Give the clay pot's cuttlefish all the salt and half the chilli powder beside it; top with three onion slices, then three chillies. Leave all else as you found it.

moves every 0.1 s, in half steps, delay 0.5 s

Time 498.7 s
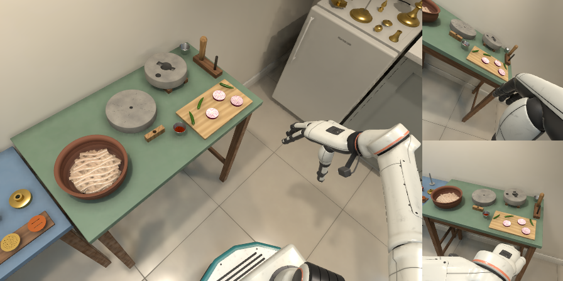C557 R596684356500600501445499583136t521485675i530648677m506649678r482650673l460647646e584609236

hold
R500496500
R500488500e500488500
R500474500e500474500
R500462500e500462500
R500454500e500458500
R500446500e500458500
R500450500e500458500
R500458500e500458500
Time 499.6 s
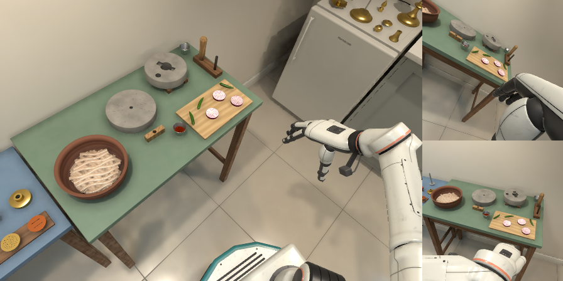C557 R596682356500600501445499583136t521485675i530648677m506649678r482650673l460647646e584608236

R500462500e500458500
R500460500e500458500
R500458500e500458500
R500456500e500458500
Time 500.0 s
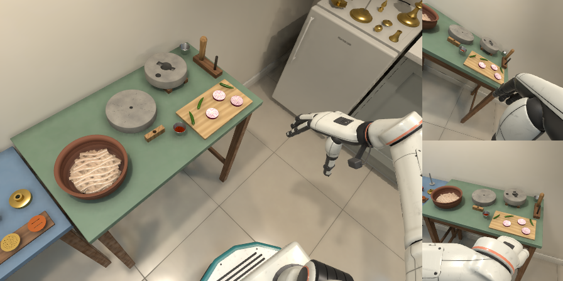C557 R596673356500600501445499583136t521485675i530648677m506649678r482650673l460647646e584599236

R500458500e500458500
R500460500e500458500
R500458500e500458500
R500458500e500458500
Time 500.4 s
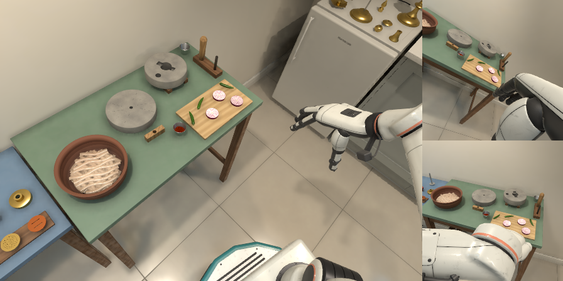C557 R596663356500600501445499583136t521485675i530648677m506649678r482650673l460647646e584590236

R500458500e500458500
R500458500e500458500
R500462500e501458502
R500472500e501458502
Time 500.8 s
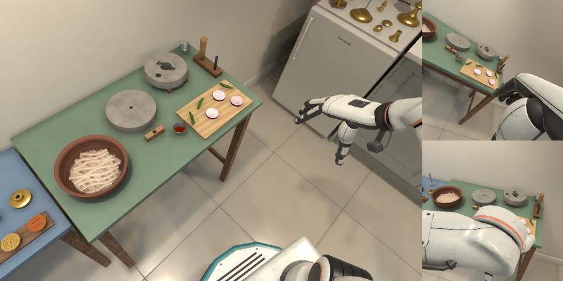C557 R596654356500600501445499583136t521485675i530648677m506649678r482650673l460647646e584581236

R500484500e501474502
hold
hold
hold
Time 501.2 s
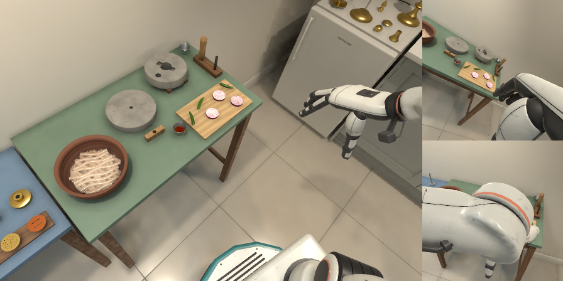C557 R596645356500600501445499583136t521485675i530648677m506649678r482650673l460647646e584572236

hold
hold
B503499500
B511498500
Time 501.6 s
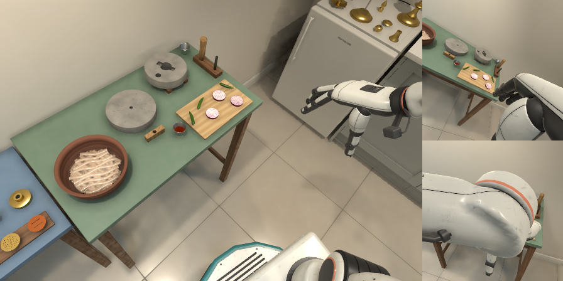C557 R596642356500600501445499583136t521485675i530648677m506649678r482650673l460647646e584566236

B524495500
B537492500
B548489500
B555488500
B559487500
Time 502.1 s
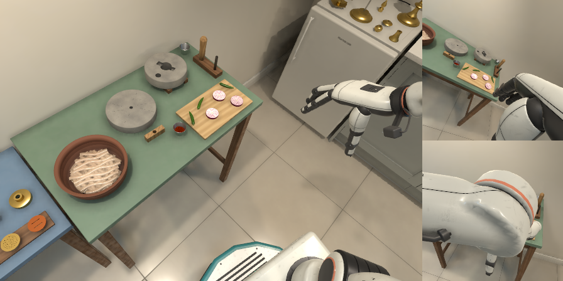C557 R596642357500600501445499583136t521485675i530648677m506649678r482650673l460647646e584566236

B559487500
B556488500
B551489500
B542491500
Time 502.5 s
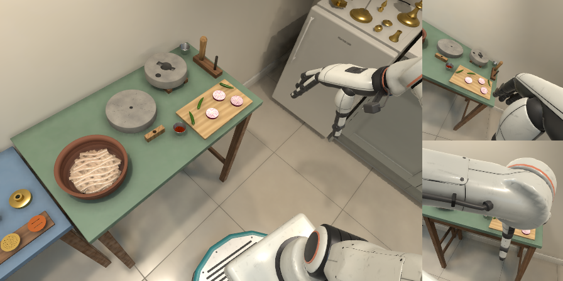C557 R590642373500600501445499583136t521485675i530648677m506649678r482650673l460647646e578566250

B530494500
B518497500
hold
R502498496
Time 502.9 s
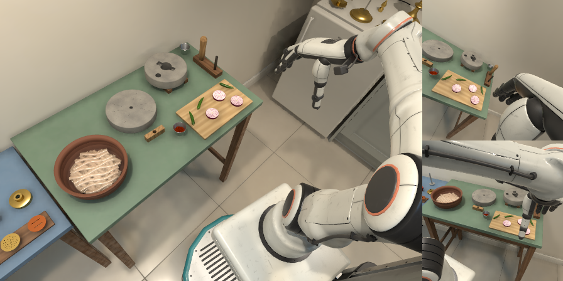C557 R580642398500600501445499583136t521485675i530648677m506649678r482650673l460647646e569566274

hold
hold
hold
hold
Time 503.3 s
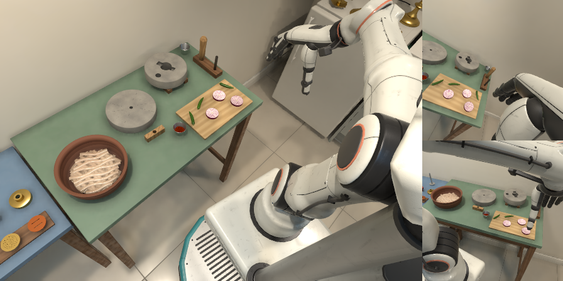C557 R576642409500600500445500583136t521485675i530648677m506649678r482650673l460647646e563566287

Ri501500500r500491501l500499501
Ri502500500m502500500r500454496l502475509
Ri503500500m503500500r502414462l507431500
Rr503423433l510412463
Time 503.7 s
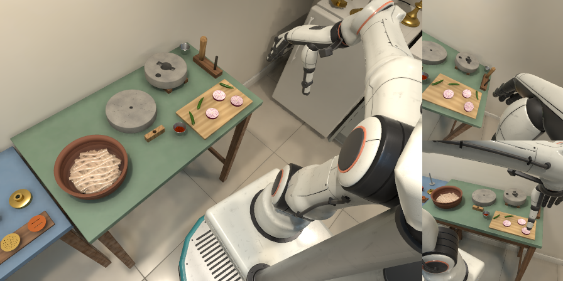C557 R576642408500600501445499583136t521485675i530648677m506649678r482650673l460647646e563566287

Rr503458429l507438435
Ri501500500r502491458l503478442
Rr501499486l500499472
Rr500500497l501500495
R492502509t500505501i500492501m500495500r500500498l501500496
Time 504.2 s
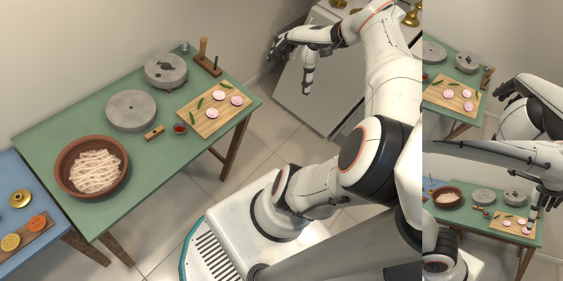C557 R576642408500600501445499583136t521485675i532648677m507649678r483599666l462617655e563566287

R476506528t500510501i500487501m500489500
R459510550t500511501i500486500m500488500l500501497
R445514567500502500500t500513500i500489500m500488500
R434516578500508500500t500513500i500488500m500488500
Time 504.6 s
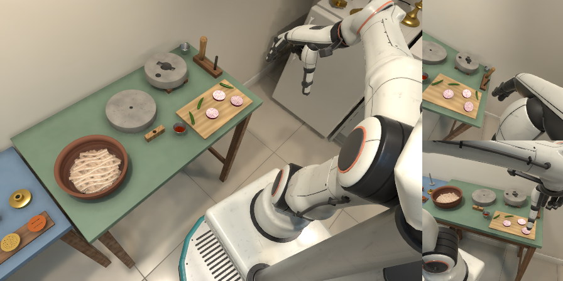C557 R576642408500600501445499583136t521484675i533648677m509649678r486557596l469555588e563566287

R430518581500518503500t500513500i500487500m500488500
R432518580501526504500t500513500i500488500m500488500
R432520580502528506500t500512500i500488500m500488500
R430520581502528506500t500511500i500488500m501488500
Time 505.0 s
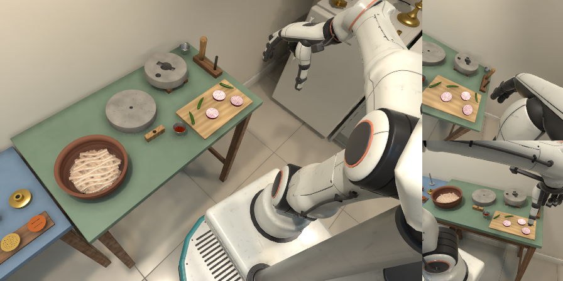C557 R571643414500600500445500583122t522494676i533635678m508639678r486557594l470555585e566565291

R432520580502528503500t500510500i500495500m501488500
R431520578502528503500t500509500i500495500m500495500
R432522577501528504500t500502500i500497500m500495500
R434524578501528504500t500502500m500497500
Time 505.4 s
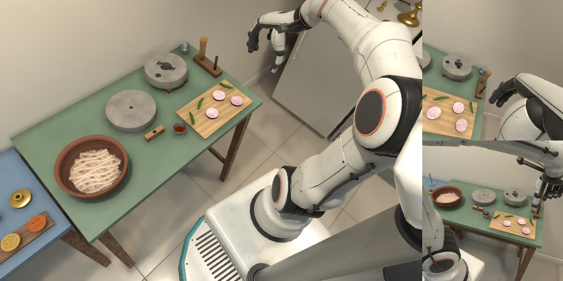C557 R559646429500600497453502588096t522507676i533622678m508626678r486557594l470555585e572562305

R432524580504528505500i500499500m500498500
R434524578504528505500t500509499i500496499m500496499r500501497l501500498
R434526578501528504500t500502500i501500500m500499500r500501500l501500500
R435528577500528503500t500507499i500496499m500496499r500500499l500500499
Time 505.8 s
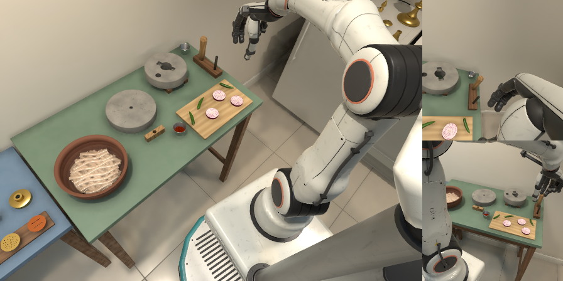C557 R542651448496600496475503597067t522522677i533610678m509611678r486557594l470555585e571563321

R437530576501528504500t500497501i500502501m500501501r500500502l500500501
R437532576501528504500m500501500
R438536575501528504500r500500501
R437538573501528504500t500499500
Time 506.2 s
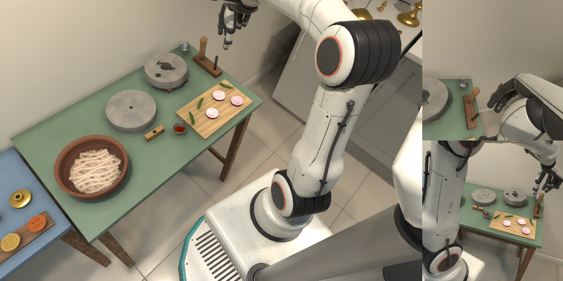C557 R527657465492600495495504600061t522525676i533607678m509608678r486557593l470555584e565567339

R439542572500526503500
R442550570501522502500
R446560565503514500500
R456560552
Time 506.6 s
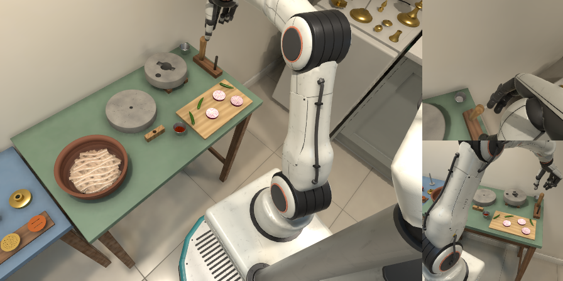C557 R513663482488599495516507598059t521527677i534607678m509607678r486557594l470555584e555577358

R472556533
R487540517
R499516506
R503500500502500503500
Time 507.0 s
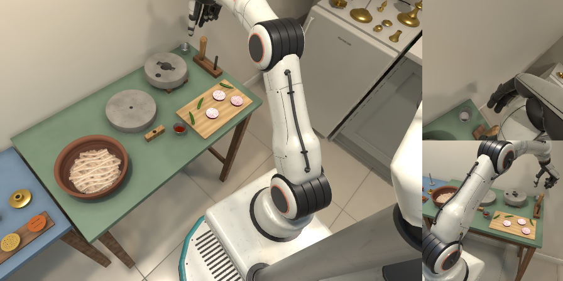C557 R499673498485599495534510594060t521526677i534607679m509607678r486557594l470555585e544595375

hold
hold
R498518504
R497536510500500497500
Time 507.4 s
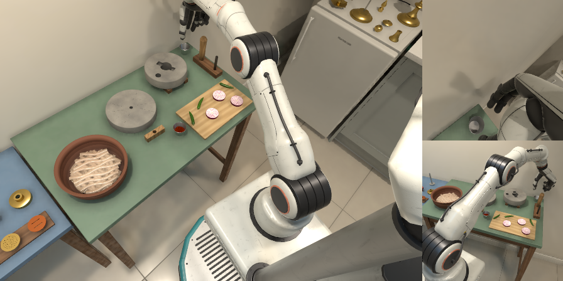C557 R492685507485599496536509593060t521526677i534607679m509607678r486557594l470555585e539610383

R497546510
R496540505
R500536503
R500536500
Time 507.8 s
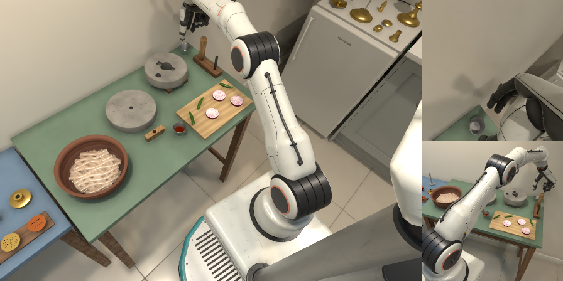C557 R492685507484599496536509593060t521526677i534607679m509607678r486557594l470555585e539609383

R502538499
R500538500
R500538500
R502536499t500503500i500496500m500498501
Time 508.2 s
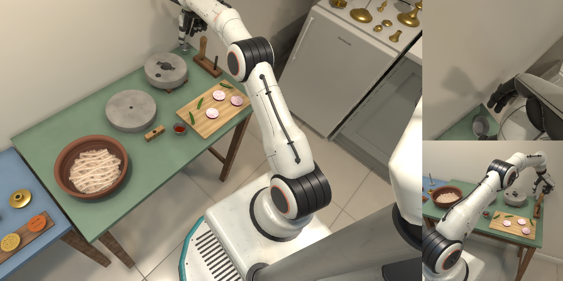C557 R491693509485599496536509593060t521526677i534607679m509607678r486557594l470555585e537616386

R502530499t500506500i500494500m500496501
R502524499i500493500m500495500
R502514499t500505500i500493500m500494500
Rt500504500i500493500m500494500
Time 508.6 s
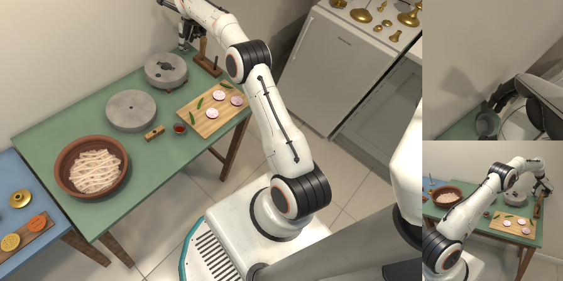C557 R491702509485599496536509593060t521526677i534607679m509607678r486557594l470555585e537619387

R500500497t500504500i500493500m500495500
Rt500505500i500493500m500494500
Rt500505500i500493500m500494500
Rt499500500i500498500m500495500
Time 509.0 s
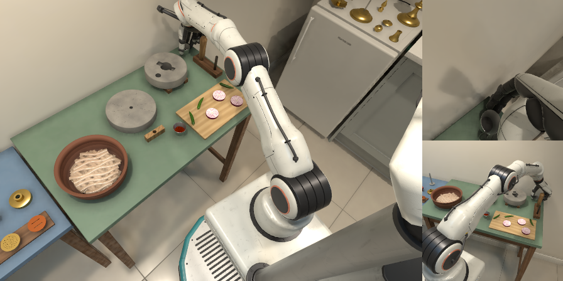C557 R491710510485599496536509593051t522531677i534602679m509604678r486557594l470555585e536622388

Ri500499499m500495500
Rm500495500
Rm500499500
Rt501507498i500496499r500500499l500500499
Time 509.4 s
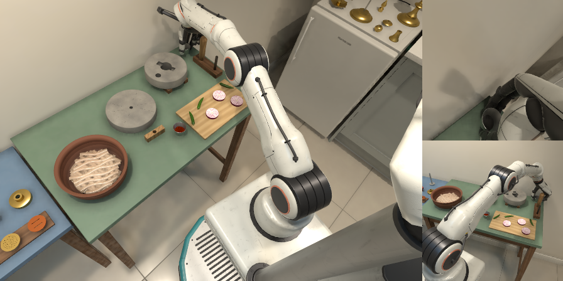C557 R491710510485599497536509593039t522535677i534593679m509597678r486557594l470555585e536622388

Rt501509498i499495499m500500499r500500496l501500496
Rm500499499
Rt500506499m500498499r500500496l501501496
R502494499r500500496l501501496
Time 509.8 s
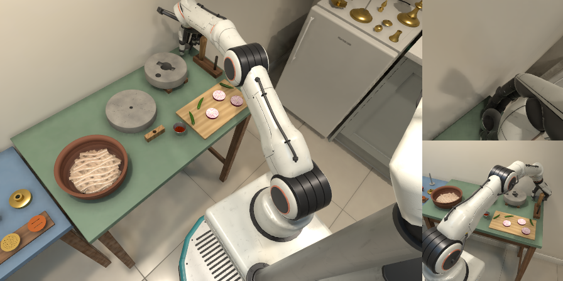C557 R491711510485599497536509593036t521534677i534592678m509591678r486557594l470555585e536622388

R502480499r500500496
R502462499r500501496l500501497
R502450496
R501444494499500498500
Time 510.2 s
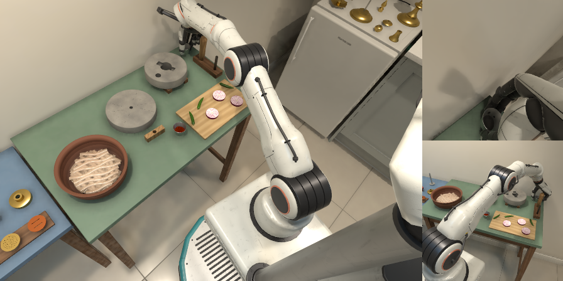C557 R491711510485599497536509593034t521536676i534591678m509592678r486557591l470555581e536622388

R500432493t501506499r499502498
R499424488
R499422481
R498432477
